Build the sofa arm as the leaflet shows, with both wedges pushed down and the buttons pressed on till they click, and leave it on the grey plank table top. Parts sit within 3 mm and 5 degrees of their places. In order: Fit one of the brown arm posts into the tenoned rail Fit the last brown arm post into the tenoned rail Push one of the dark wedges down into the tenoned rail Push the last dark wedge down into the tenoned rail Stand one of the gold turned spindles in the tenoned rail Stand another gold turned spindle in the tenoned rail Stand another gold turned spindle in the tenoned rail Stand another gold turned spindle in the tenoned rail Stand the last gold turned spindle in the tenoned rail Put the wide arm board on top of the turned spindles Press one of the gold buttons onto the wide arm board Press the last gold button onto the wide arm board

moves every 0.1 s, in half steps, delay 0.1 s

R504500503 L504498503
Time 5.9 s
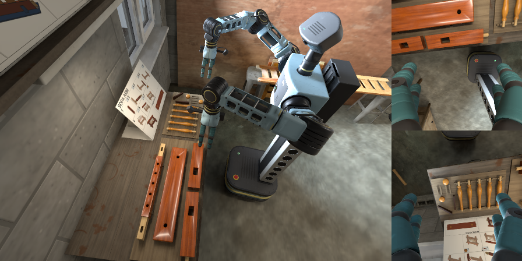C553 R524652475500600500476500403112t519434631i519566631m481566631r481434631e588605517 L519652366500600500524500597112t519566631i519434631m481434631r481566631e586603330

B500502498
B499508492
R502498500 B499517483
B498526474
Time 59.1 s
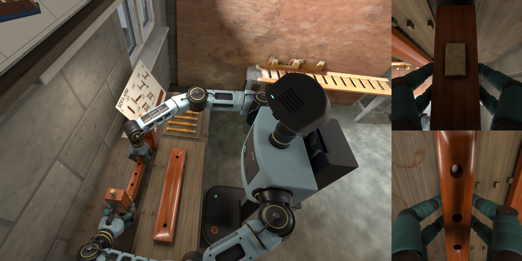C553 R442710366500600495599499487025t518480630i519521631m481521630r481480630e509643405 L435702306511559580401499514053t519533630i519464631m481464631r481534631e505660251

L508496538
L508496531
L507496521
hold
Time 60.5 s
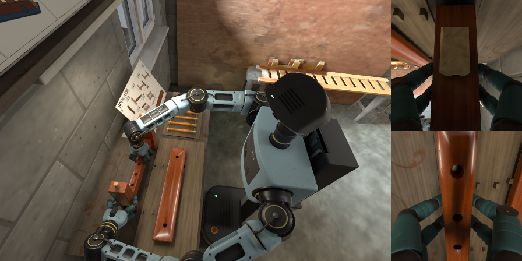C553 R442711365501600497599499488025t518480630i519521631m481521631r481480630e509643404 L436703311510558581401499513053t519533630i519464631m481464631r481534631e505662252

R504502499 L502510499504500499500
R504500499502500499500
hold
L504498501
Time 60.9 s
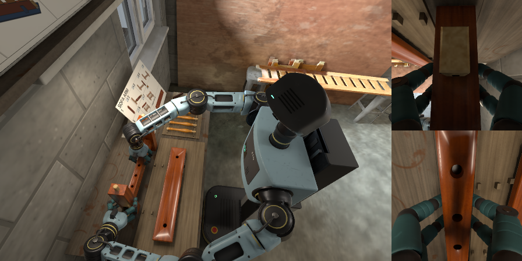C553 R442711365501600499599499488025t518480630i519521631m481521630r481480630e509644402 L435705311511556582401500513053t519533630i519464631m481464631r481534631e505663253

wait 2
Rt500516495i500470486m500471486r500528487 L504500501t500482496i500532491m500527493r500472492
Rt500506499i500489497m500489497r500510497 Lt500494500i500511499m500509499r500490499
Rt500499500i500501500m500501500r500499500 Lt500501500i500499500m500499500r500501500
Rt500497500i500503500m500503500r500497500 Lt500503500i500497500m500497500r500503500
Rt500495500i500505500m500505500r500495500 Lt500505500i500495500m500495500r500505500
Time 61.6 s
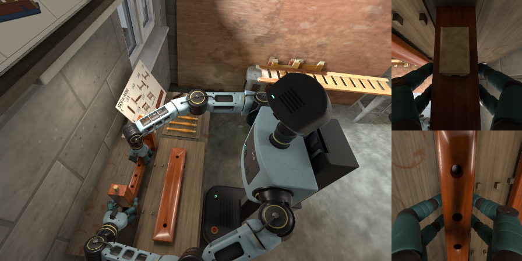C553 R442711365501600499599499488030t518477631i519524631m481524631r481477631e509644401 L435705311511556582401500513058t519535630i519461631m481462631r481536631e505663254

Rt500492500i500507500m500507500r500492500 Lt500510500i500492500m500492500r500510500
Lt500508500i500494500m500494500r500508500
Rt500496500m500503500r500496500 Lt500505500i500498500m500497500r500505500
Rt500499500i500501500
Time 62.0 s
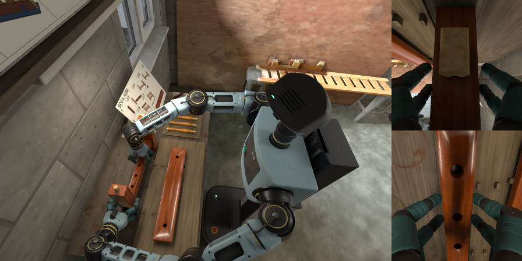C553 R442711365502600499599498488044t518470631i519530631m481530631r481470631e509644401 L435706311511556582401500513073t519544630i519455631m481456631r481544631e505663254

Lt500500501
R503496503 L504496499
R503482503 L502490486
R506462502 L500482469
R506436502 L497470441
R512418501 L498462423
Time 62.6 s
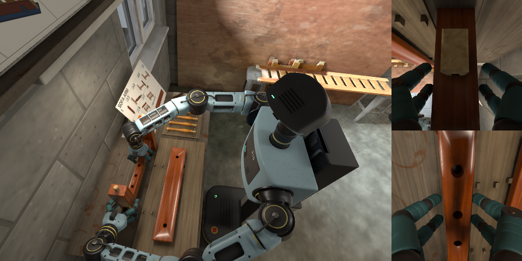C553 R442708365502600499599498488044t518470631i519530631m481530631r481470631e509642402 L435704308511556582401500513072t519544631i519456631m481456631r481544631e505662252

R542430497 L529460425
R583454492 L568466440
R615478490 L609472459e586492376
R632490488e526464588 L632474472
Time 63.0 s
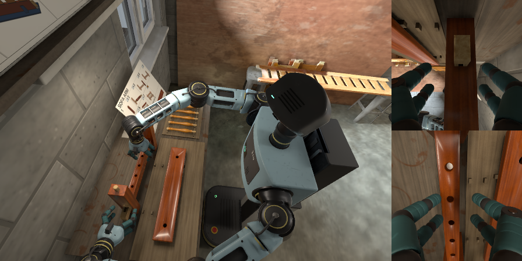C553 R447699364501600499599499488044t518470631i519530631m481530631r481470631e510636409 L438699297510556582401500513072t519544631i519456631m481456631r481544631e509660245

R629496490 L636480481
R617498490 L628486487
R600500492 L610494493
R583502492 L591504494
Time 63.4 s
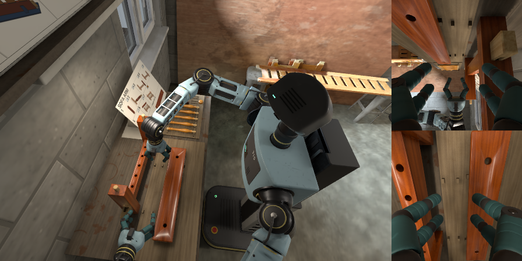C553 R469697362500600499599500488044t518470631i519530631m481530631r481470631e515630424 L460696293509556582401499512072t519544631i519456631m481456631r481544631e529656223

R566502495 L566514495
R551502497501500498500 L544520498
R532500498 L525516501
L512510501
